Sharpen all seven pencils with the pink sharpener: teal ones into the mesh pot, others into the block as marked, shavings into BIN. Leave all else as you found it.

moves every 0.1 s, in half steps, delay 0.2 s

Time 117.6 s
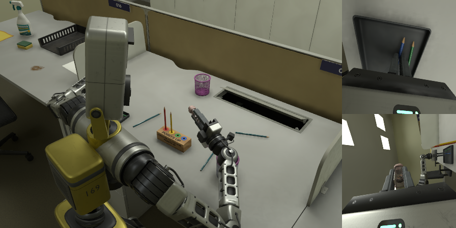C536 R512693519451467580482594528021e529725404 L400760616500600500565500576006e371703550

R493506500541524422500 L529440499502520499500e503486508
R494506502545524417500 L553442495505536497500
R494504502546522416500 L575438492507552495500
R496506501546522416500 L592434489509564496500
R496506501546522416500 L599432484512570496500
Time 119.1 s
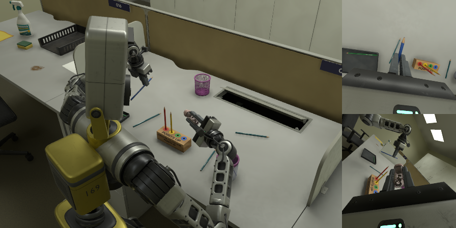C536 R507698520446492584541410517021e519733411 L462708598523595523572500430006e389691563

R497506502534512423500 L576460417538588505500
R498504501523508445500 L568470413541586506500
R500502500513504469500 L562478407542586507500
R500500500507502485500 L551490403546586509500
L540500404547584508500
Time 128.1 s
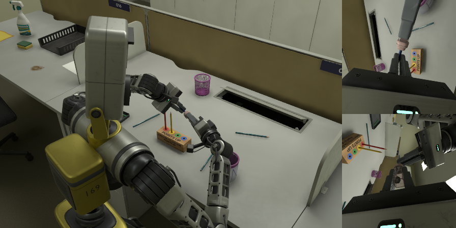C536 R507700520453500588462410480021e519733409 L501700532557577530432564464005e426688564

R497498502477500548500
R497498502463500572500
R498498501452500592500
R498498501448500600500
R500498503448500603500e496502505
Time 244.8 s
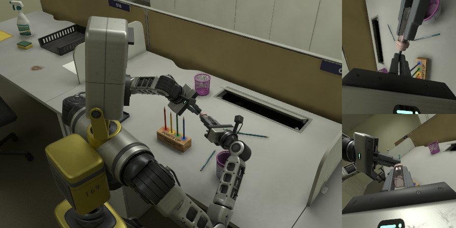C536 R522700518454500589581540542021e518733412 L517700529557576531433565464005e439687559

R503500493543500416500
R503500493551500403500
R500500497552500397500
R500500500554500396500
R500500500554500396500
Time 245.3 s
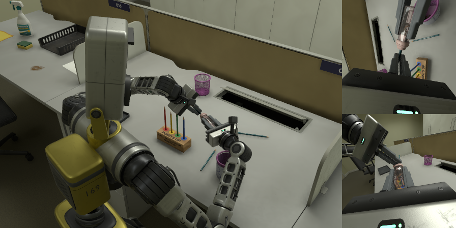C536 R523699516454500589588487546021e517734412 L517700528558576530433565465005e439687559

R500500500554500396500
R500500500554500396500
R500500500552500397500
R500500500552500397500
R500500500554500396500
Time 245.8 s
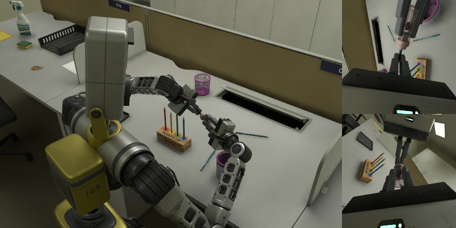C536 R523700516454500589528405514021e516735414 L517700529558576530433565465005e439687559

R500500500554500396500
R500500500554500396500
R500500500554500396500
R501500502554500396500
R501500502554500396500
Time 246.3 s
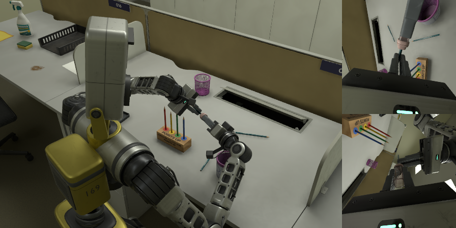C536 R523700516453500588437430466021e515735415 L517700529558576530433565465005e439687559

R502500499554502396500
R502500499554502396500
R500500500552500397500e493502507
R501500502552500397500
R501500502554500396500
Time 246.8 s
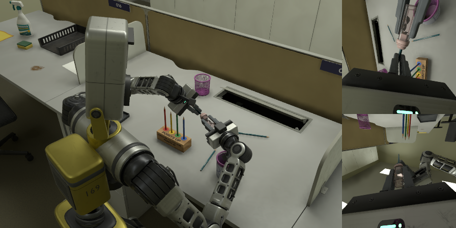C536 R523700516453500588417534456021e514736416 L517700529557576530433565465005e439687559

R500500503554500396500
R496498505552500397500
R496498508549502407500
R496498508540500428500
R496500505506500488500
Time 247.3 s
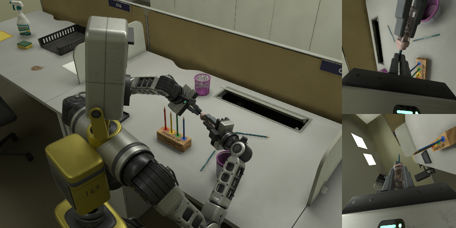C536 R523700517453501588490599494021e513736417 L517700529557576530433565465005e439687559

R498500504474500550500
R498500501458500586500
R498500501449500602500
R498500501447500606500e498502504
R498498501445500607500
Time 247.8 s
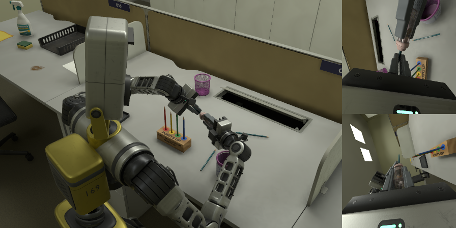C536 R523700518454500589485599492021e513736417 L517700529557576531433565464005e439687559

R497498502445500607500
R497498502447500606500
R498500501448500607500
R498500501447498608500
R498500501445498607500
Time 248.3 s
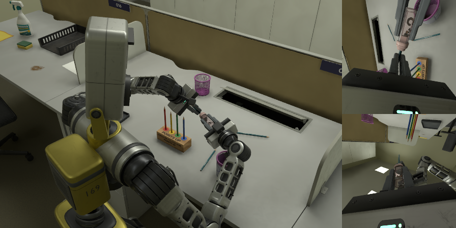C536 R522700518454500589415529456021e513736417 L517700529557576530433565464005e439687560

R498498501445500607500e498500504
R497498502445500607500
R497498502447500608500
R498498501447500608500
R498498501447500606500
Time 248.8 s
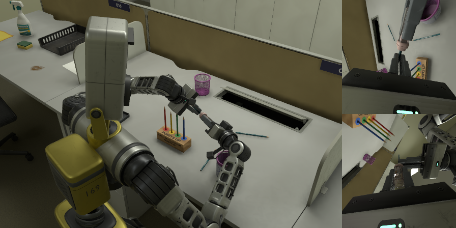C536 R522700517454500589440426469021e513736417 L517700529557576530433565464005e439687560

R498498501447500606500
R498498501447500608500
R498498501447500608500
R500498503447498606500
R500498503447498606500
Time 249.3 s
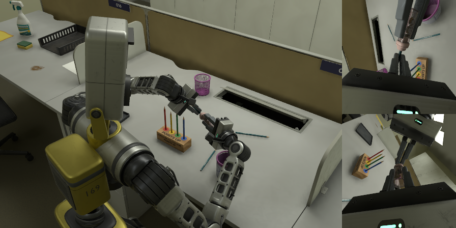C536 R522700517454500589533407517021e514735416 L517700529557576530433565465005e439687560

R500498503445500607500e500500503
R498498501445500607500
R498498501447500606500
R500500503451500598500
R500500503460500582500
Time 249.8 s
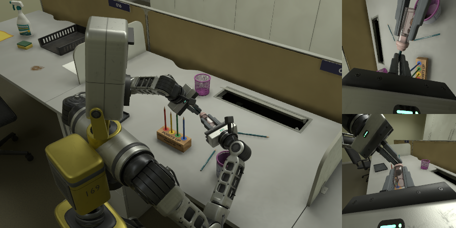C536 R522699517453501588588492546021e515735415 L517700529557576530433565464005e439687560

R500500503476500549500
R498498501491500519500
hold
hold
R499500498517500469500 L501502494
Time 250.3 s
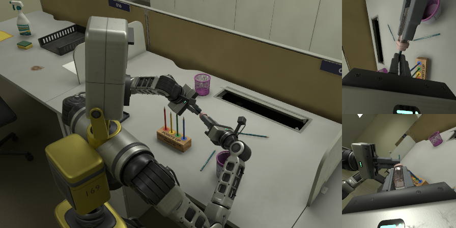C536 R523700518454500589575554539021e516734415 L517700529557576531433565464005e439687559

R501500494535500431500
R503498493546500412500
R502498496551500403500
R502498499554500399500 L500500500
R502500499554500396500
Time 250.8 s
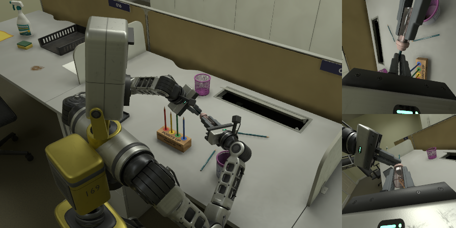C536 R523700517454500589588508546021e516735414 L517700528558576530433565465005e439687559

R502500499554500396500 L500500500501500502500
R500500500554500396500e491504509
R500500500554500396500
R500500500554500396500
R500500500554502396500
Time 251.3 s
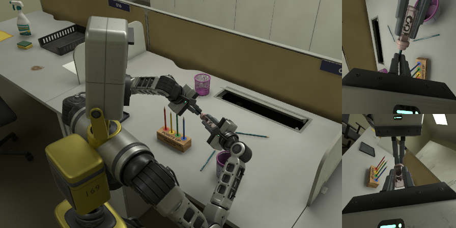C536 R523699516453500588546414524021e514735415 L517700528557576530432565465005e439687559

R500500500554502396500
R500500500552500397500
R500500500552500397500
R501500502554500396500
R500500500554500396500 L500502500
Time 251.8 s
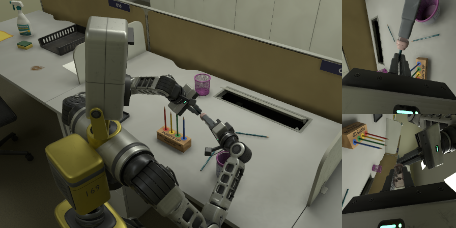C536 R523700516453500588452416475021e513736416 L517700528557576530432565465005e439687559

R500500500554500396500
R500500500554502396500
R501500502554502396500
R501500502554500396500
R502498499554500396500e496500508
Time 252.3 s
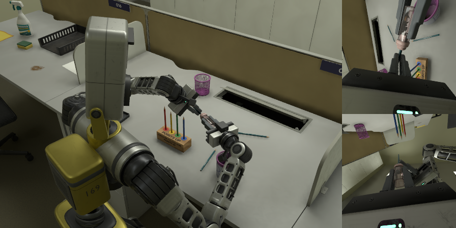C536 R523700516453500588412512454021e513736416 L517700528557576530432565465005e439687559

R500498500554500396500
R498498504554500396500
R497498507554502399500
R497498507548502408500
R496498508538500425500
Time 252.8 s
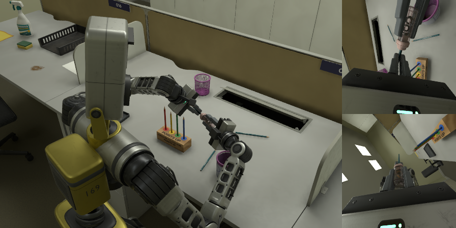C536 R523700517453500588472595485021e512736418 L517700528557576530432565465005e439687559

R497498507514500475500
R498500504488500528500
R497500502467500567500
R498500504454500591500
R498498504449500602500e496502505
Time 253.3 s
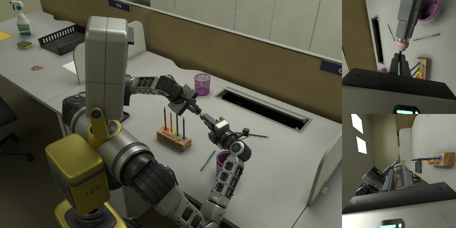C536 R523700517453500589512599506021e512736418 L517700529557576531433565464005e439687559

R498498504448500603500
R497498502448500603500
R497500502449500604500
R497500502449500604500
R498500504448500603500
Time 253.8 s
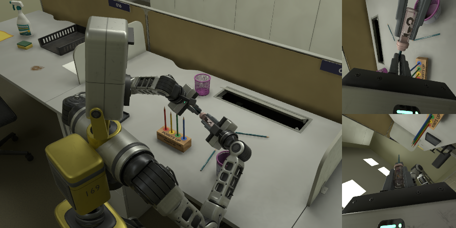C536 R523700517453501589431563464021e512736418 L517700529557576531433565464005e439687559

R498498504448500603500e497500507
R497498502448500603500
R497498502449500604500
R497498502449500604500
R498498504448500603500
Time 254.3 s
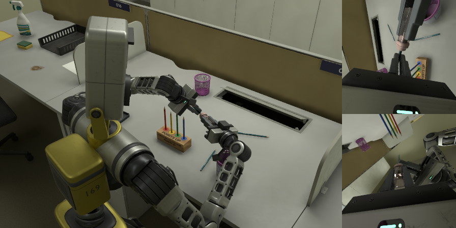C536 R522700517454501589418461457021e512736418 L517700529557576531433565464005e439687559

R498498504448500603500
R498498504449500604500
R497498502450500603500
R497498502449500602500e496502505
R498498504448500603500
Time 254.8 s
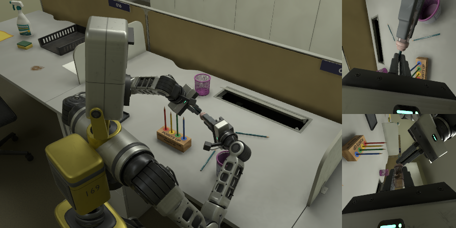C536 R522700517454500589492400496021e513736417 L517700529557576531433565464005e439687559

R498498504449500604500
R498498504449500604500
R498498504448500603500
R498498504448500603500
R498498504449500604500
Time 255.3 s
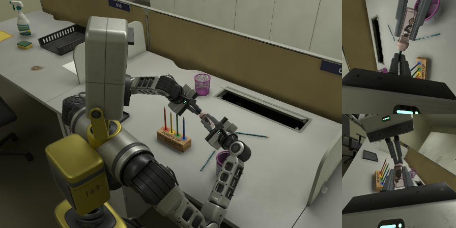C536 R522700517454500589574445539021e513736417 L517700529557576531432565464005e439687559

R498498504451500601500e496500505
R498498504460500582500
R498498501474500553500
R499498498500500500500
R500498497528500449500
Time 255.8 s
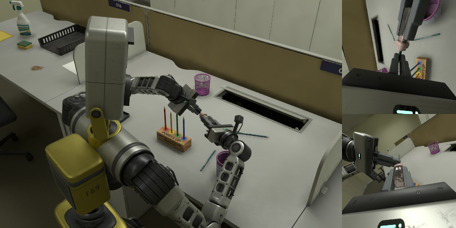C536 R523700518453500589581540543021e513736417 L517700529557576531433565464005e439687559

R502498496545500417500
R504498495551500403500
R502498496554500396500
R500500497554500396500
R500500500554500396500e492504506
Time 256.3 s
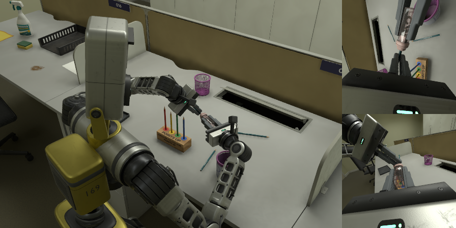C536 R523699517453500589588487546021e513736416 L517700528557576530433565465005e439687559

R500500500554500396500
R500500500554500396500
R500500500554500396500
R500498500554500396500
R500500500554500396500
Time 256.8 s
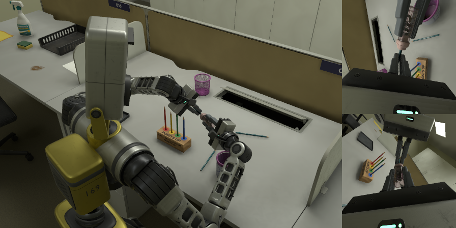C536 R523700516454500589528405515021e512736417 L517700528557576530432565465005e439687559

R500500500554500396500
R501500502554500396500
R501500502552500397500e496502508
R500498500552500397500
R500498500554500396500
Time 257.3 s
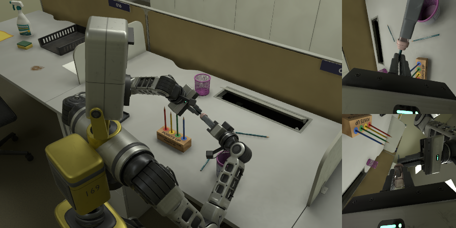C536 R523700516453500588436431466021e512736417 L517700528557576530432565465005e439687559

R503500500554500396500
R501500502554500396500
R500500500554500396500
R500498500554500396500
R500498500555500398500
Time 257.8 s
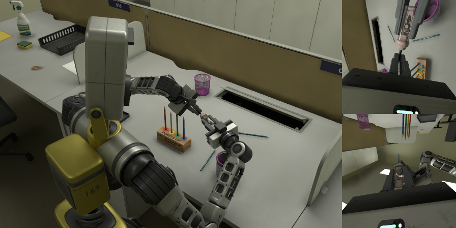C536 R523700516453500588417534456021e512736418 L517700528557576530432565465005e439687559

R500498503555500398500
R497498507554500399500
R496498508549502407500e492500510
R496498508542502421500e492502510
R496500505524500454500e496500508
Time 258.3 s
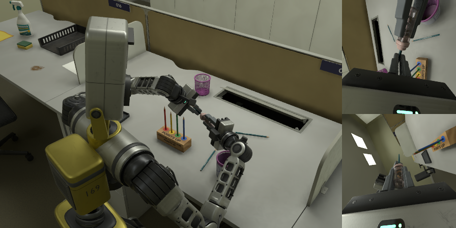C536 R523700517453500588490599494021e512736418 L517700529557576530433565465005e439687559

hold
R498498504502500499500
hold
R498498504499500506500
R498498504489500522500
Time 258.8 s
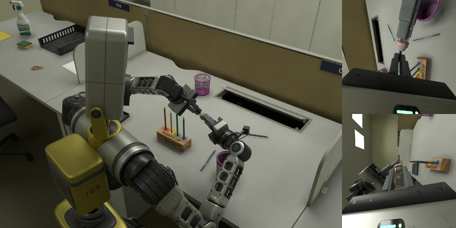C536 R523700517453501589528595514021e511736419 L517700529557576531433565465005e439687559

R498498504478500545500
R498498504465500571500
R498500504455500593500
R498500504449500602500
R497498502448500603500
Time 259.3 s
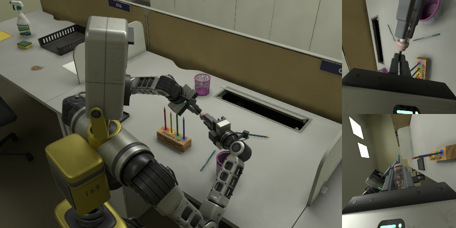C536 R523700517453501588497600497021e511736419 L517700529557576531433565464005e439687559

R497498502448500603500
R497498502448500603500
R497500502449500604500e493502507
R498498504449500604500
R498498504448500603500
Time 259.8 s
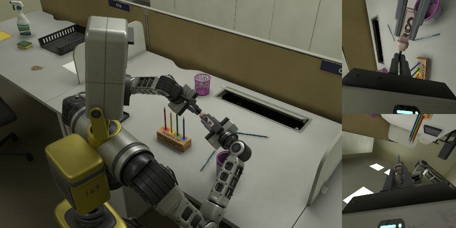C536 R523700517453501588421544458021e512736418 L517700529557576531433565464005e439687559

R497498502448500603500
R497498502449500602500
R497498502449500602500
R498498504449500604500e495502506
R498498504449500604500
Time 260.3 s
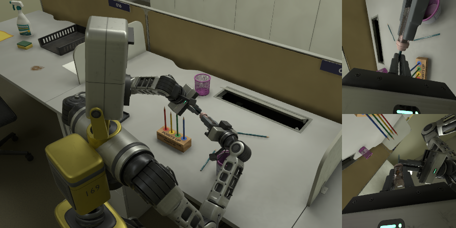C536 R523700517453500589427443462021e511736419 L517700529557576531433565464005e439687559

R498498504449500604500
R497496502448500603500
R497496502448500603500
R498498504449500604500e494502509
R498498504449500604500
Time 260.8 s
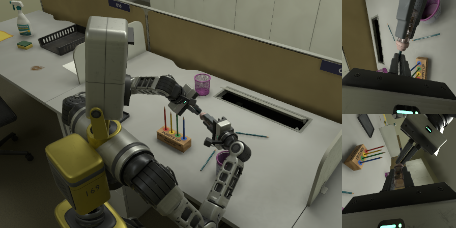C536 R522700517454501589510401506021e511736419 L517700529557576531433565464005e439687559

R498498504448500603500
R498498504449500602500
R498498504450500603500
R498498504449500604500
R498498504448500600500e495500506
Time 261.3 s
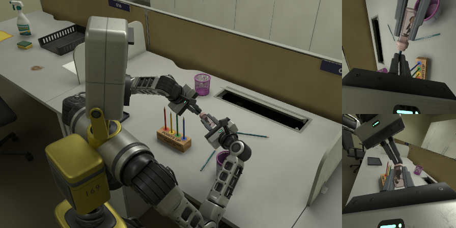C536 R523700517453501588582463544021e511736419 L517700529557576531433565464005e439687559

R498498504460500582500
R498498504471500560500
R498498504484500533500 L497502502
R497498502495500513500 L490502514
L481502533
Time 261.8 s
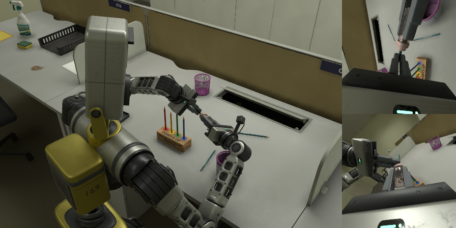C536 R523700518453500588577549540021e511736420 L517700529557576531433565464005e439686559

L474500550
L479500544
L488500525
L495500511
L498498504
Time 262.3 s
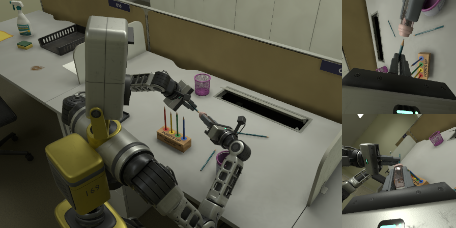C536 R522699518453500588574554539021e510736420 L512701537557576530432564465005e430687563

hold
hold
B500500499
B500500491
B500500476
R502500499 L502500499 B500500460
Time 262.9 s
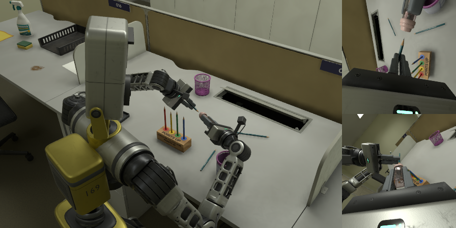C536 R522699518453500588574555539021e510736420 L512700538557576530432565465005e429687563

R503500498 B500500447
L502500499 B500500438
L502500499 B500500434
B500500435
B500500442
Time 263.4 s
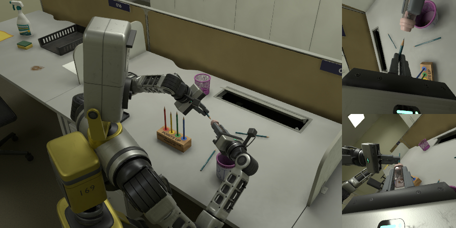C536 R534699502468500595579555527021e506736408 L526700524561576520427565476005e449687562

B500500452
B500500466
L498500501 B500500483
R500500503499500498500 B504500491
L498500504 B514500482
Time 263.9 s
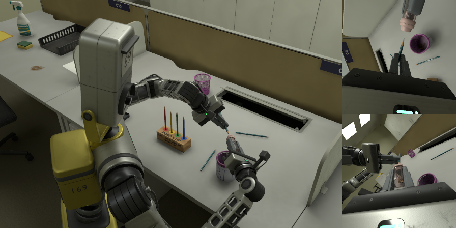C536 R543699480488500599583555510021e497736394 L541700504564576508424564492005e473687557

L503502500 B527499464
B538498449
R503502498 B543498441
L502500499 B542498441
B537498448
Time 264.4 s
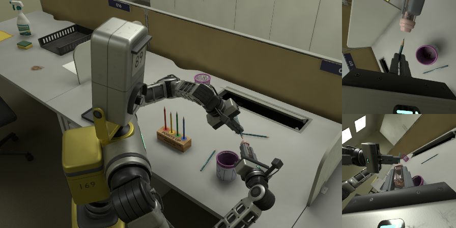C536 R557699471499500600584554500021e502736390 L557700495565576500424565500005e495687555

B528499461
B515500478
R497498502 L495498503
hold
hold
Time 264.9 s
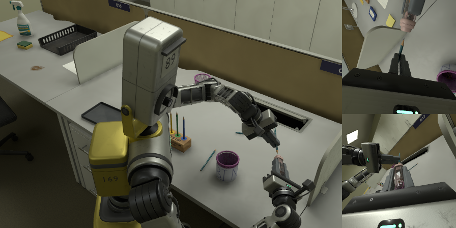C536 R578700454516500599583554486021e509736383 L582701477563577490424564513005e530687547

R501500502
hold
hold
hold
R500500500498500487500 L498500518510506500500
R499502498494500467500 L495502542522512499500
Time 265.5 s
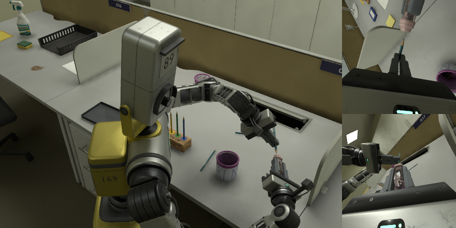C536 R577699455516500599583554486021e509736383 L581700477564576490425565513005e529687547

R497504500490500444500 L490502576540520498500
R497506500485500423500 L486504605556528500500
R497506500483498409500 L485504621564534504500
R497506500482498405500 L484504626567536509500e438462561
R497504500484498404500 L485504628569534515500e435462558
